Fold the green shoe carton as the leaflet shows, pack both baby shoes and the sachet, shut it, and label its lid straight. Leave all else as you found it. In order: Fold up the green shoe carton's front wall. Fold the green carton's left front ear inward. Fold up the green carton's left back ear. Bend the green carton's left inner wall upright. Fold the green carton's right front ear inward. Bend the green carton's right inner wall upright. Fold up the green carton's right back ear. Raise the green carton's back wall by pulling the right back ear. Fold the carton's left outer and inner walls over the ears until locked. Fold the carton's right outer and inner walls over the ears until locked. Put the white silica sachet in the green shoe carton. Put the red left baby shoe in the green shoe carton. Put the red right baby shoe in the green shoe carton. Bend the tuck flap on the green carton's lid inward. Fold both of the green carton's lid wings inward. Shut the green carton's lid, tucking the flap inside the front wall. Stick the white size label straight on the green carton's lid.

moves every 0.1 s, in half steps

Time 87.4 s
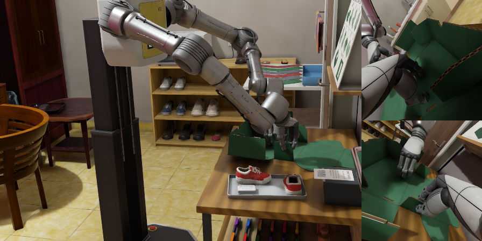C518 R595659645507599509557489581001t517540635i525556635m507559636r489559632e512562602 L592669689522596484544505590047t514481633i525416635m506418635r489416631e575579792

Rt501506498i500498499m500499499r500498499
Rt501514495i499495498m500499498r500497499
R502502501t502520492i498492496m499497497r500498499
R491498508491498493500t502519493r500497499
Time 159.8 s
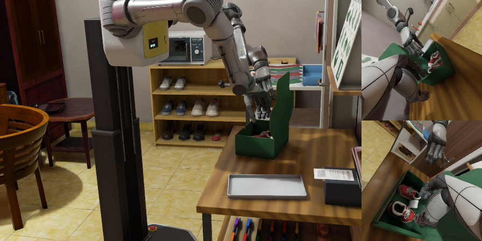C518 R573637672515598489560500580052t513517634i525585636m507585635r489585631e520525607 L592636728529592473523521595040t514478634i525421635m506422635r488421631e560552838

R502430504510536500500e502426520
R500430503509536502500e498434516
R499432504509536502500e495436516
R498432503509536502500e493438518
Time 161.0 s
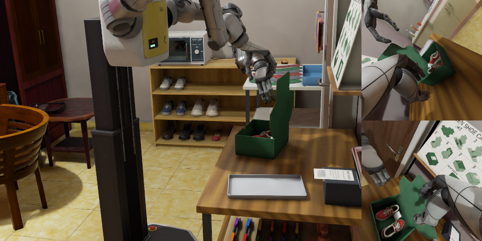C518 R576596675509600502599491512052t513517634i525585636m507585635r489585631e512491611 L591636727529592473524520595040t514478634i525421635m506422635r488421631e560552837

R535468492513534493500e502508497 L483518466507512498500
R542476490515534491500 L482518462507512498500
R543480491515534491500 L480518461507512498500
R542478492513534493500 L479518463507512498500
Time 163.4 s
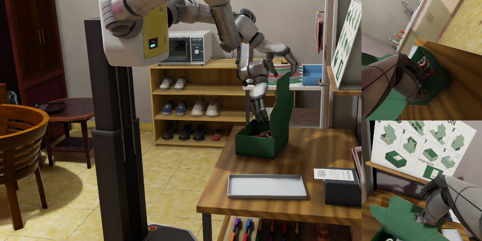C518 R597595672526595515588483456044t514521634i525581636m507582635r489582631e519502614 L583652709527594477545509589032t515473634i525424635m506426636r488425631e574559815

R495540503t501504500i500495500m500495500r500495500 L494542501t501495500i500504500m500505500r500505500
R493524502t501504500i500495500m500495500r500495500e506534492 L497526500t501495500i500504500m500505500r500505500
Rt501504500i500494500m500495500r500495500e502520494 Lt501496500i500504500m500505500r500505500
Rt501504500i500494500m500495500r500495500 Lt501496500i500504500m500505500r500505500
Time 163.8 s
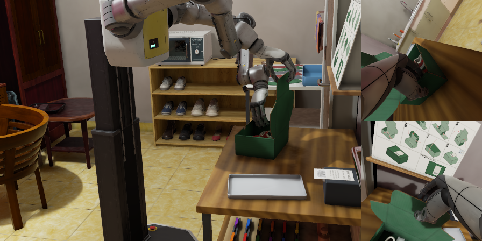C518 R597600673526595515588483456034t514525634i525575636m507576635r489576631e521509613 L583657709527594477545509589022t516468634i525429635m506431636r488430631e573563814

Rt501504500i500494500m500495500r500495500 Lt501496500i500504500m500505500r500505500
Rt501504500i500494500m500495500r500495500 Lt501496500i500504500m500506500r500505500
Rt501504500i500494500m500495500r500495500 Lt501496500i500504500m500506500r500505500
Rt501504500i500494500m500495500r500495500 Lt501496500i500505500m500506500r500505500
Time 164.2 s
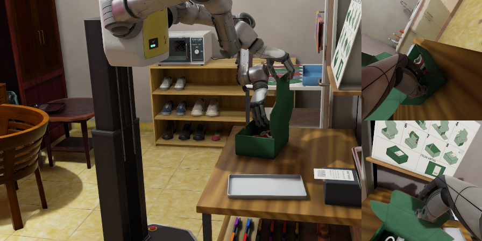C518 R597600673527595515588483456022t515530634i525567636m507570635r489570631e521508613 L583657709527593477545509589011t516463634i525434635m506438636r488436632e573563814

Rt501504500i500494500m500495500r500495500 Lt501496500i500505500m500500499r500506500
Rt501504500i500494500m500495500r500495500 Lt500501500i500505500m500499499r500501500
R496498499500500497500t501504500i500494500m500495500r500495500 Lt500500499i500505500
R489500501493500487500t501504500i500494500m500495500r500495500e503530492 Li500505500
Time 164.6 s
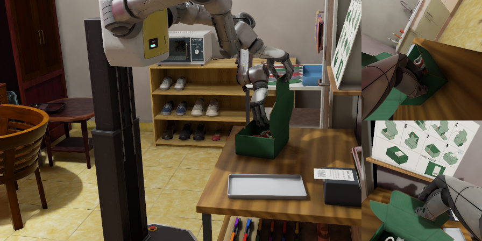C518 R597600673528595515587481456009t516535634i525559636m507563635r489563631e521509613 L583657709527593477545509589009t516464634i525440636m506438635r488438632e573563814

R482504506486500473500t501504500i500494499m500495500r500495500e511548496 Lt501494499i500502499m500501500r500502499
R477506510482500465500t501504500m500495500r500495500e513576493 Lt502485496i499505497m500503498r500503499
R476504511482500462500t501504500m500495500r500495500e514582496 Lt502478493i498509496m500505498r500503499
R476504511483498463500t500504499i499497499m500499499r500494500e508592493 Lt502478492i498511496m500505498r500504498
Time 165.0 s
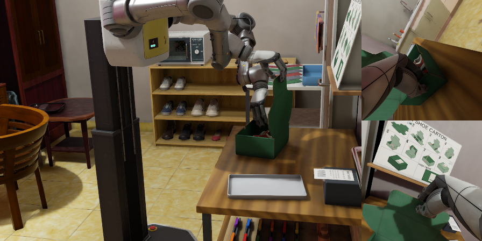C518 R594600674550586503580455460002t517539635i526557636m507557635r489556632e523521612 L583657709527594477545509589005t517461634i525440635m507439635r488439632e573563814

R478506511483498463500t501511496i498492497m499499498r500495500e509588502 L496498499t502479492i498511496
R481512508482500462500t502518493i497487495m499497498e506596505 Lt502480492i498512495e502500494
R482518506482500462500t502520492i497486494m500496498r500495498e506598512 Lt502480492
R483528505482500462500t502519493i496485494e500604513 Lt502480492
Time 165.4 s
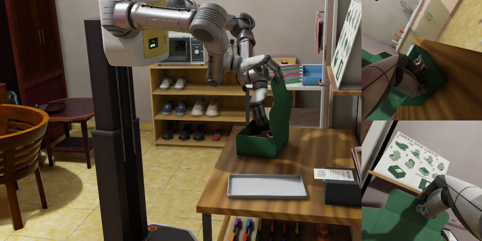C518 R591601676569573494567434466000t517541633i526556636m506556634r489555632e524539612 L583657709527593477545509589004t517460634i525440635m507439635r488439631e573564814

R488538503483500463500t501518493r500494497e493608512 Lt502480492
R493550502483500466500t502519493i495486495r500495498e488612516 Lt502480492
R500558497484500469500t502518493e483604518 Lt501480492
R504560495486500473500t502518493i497488495e481594518 Lt501480493
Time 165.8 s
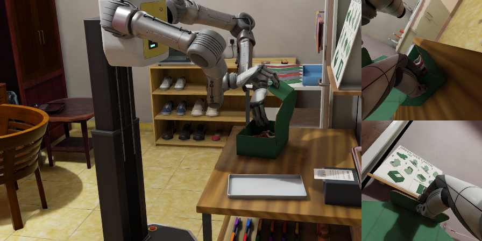C518 R591609676585550486546415477000t517541634i524554636m507556634r488556633e522560615 L583657709527594477545509589004t517460634i525440635m507439635r488439631e573564814

R507556495487500477500t502519492e479584517 Lt501480493
R509554492489500478500t502520492i499490495e476578517 Lt501480493
R510552490491500480500t502521491i498491496e475574518 Lt501480492
R513552490491500480500t502521492i498492497m499498500e474572520 Lt501480492
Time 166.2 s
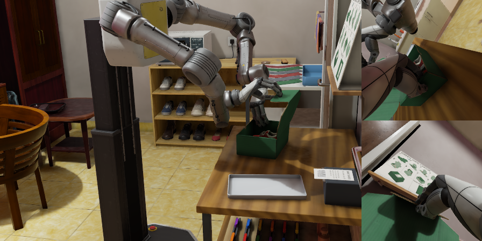C518 R593617675592536482533407484000t517539634i525554635m507557634r488557633e518576619 L583657709527593477545509589004t517460634i525440635m507439635r488439631e573563814

R513552490492500481500t502521492m499496499r500492497e474568523 Lt501480492
R506540492496498489500t502521492i498490496r501490496e482544516 Lt501480493m499505498
Rt502521492i497487494r501490496e489520504 Lt501481493
Rt502521492 Lt501481493
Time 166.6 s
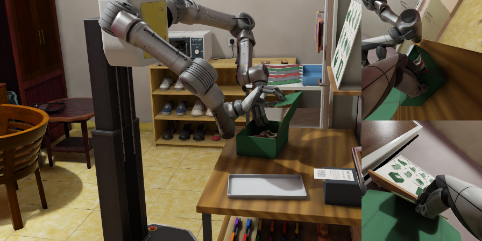C518 R596622674595523480522403489003t517539634i525556636m507560635r489560634e515585622 L582657709527594477545509589004t517460634i525440635m506439635r488439631e573564814

Rt502521492r500490496 Lt501481493
Rt502521492 Lt501481493
R493510499t502516494i498490496m500494498r500493497 Lt500485495i498509496m500504498r500503499
R485492503506498512500t500506499i499497499m500498500r500497499e488500480 Lt500495499i499503499m500501500r500501500
R477474507509498517500t500499500i500501500m500501500r500501500e481496467 Lt500501500i500499500m500499500r500499500
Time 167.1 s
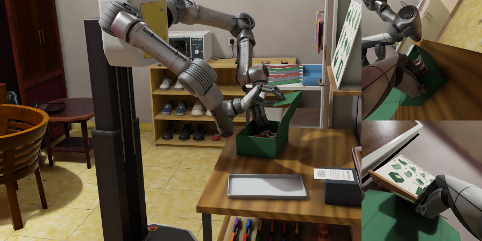C518 R594621674594527481525404488004t516538635i526557636m507560635r489560634e514585621 L583657709527594477545509589006t517461634i524439635m506439635r488438632e573564814

R474458510511498519500
R475452508510500516500t500499500i500501500m500502500r500502500 Li500499500m500499500r500499500
R481452508510500516500m500502500r500502500 Lt500500499m500499500r500499500
R488456506510498516500t499497500i500503500m500503500r500503500 Lt500502500i500497500m500497500r500497500
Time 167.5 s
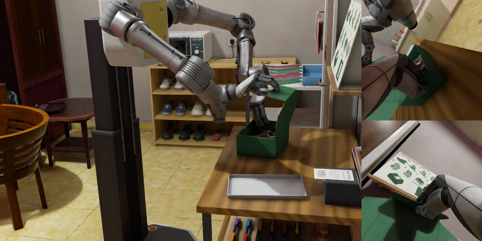C518 R590612676590540483537409481007t516537635i526558636m507562635r489562634e512581614 L583657709527594477545509589009t516462634i524437636m506437635r488437632e573563814

R492458501508498516500t499494500i500509499m500506500r500506499e505466478 Lt499507500i500492500m500494500r500493500
R489458501509500517500t499491499i499514499m500509500r500510498 L497490498t498510500i500489500m500490500r500490500
R465446508513500523500t498490500i499514500m500511500r500511498 L500452500502498501500t498510500i500489500m500489500r500489500
R441438509514500527500t499492500i500510500m500509500r500510499e490474471 L502416504502494504500i500494500
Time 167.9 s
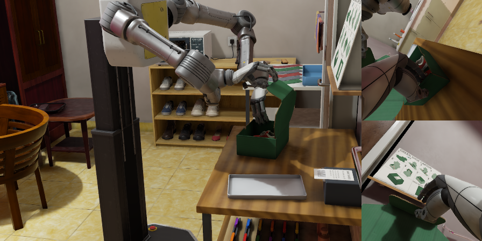C518 R585603678583555488551418475030t515527634i525573635m507573635r489574632e512575609 L584651709526594478544509589031t515473634i525425636m506425635r488425632e574561815

R432452479518498529500t499496500i500505500r500505499e470468448 L505418509501484511500
R436476442520498529500t500499500r500502500e443464421 L512444514501474518500
R442494413520498529500e418456404 L519464515503470522500
R445500402520496529500t500501500e402444401 L520470516503468522500
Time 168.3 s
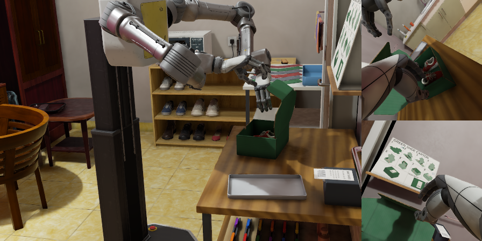C518 R572599666569572498568435466036t514525634i525576635m507577635r489577632e501567594 L586640713517597483526512596034t514474634i525424636m506423635r488423632e574550819

R447504399520496529500e391434406 L521472519504468521500
R448506402522496527500e384426415 L519472521504468521500
R460508412523496526500e388426431 L519472521504470521500
R478512421524496527500e403432451 L519474521503470522500
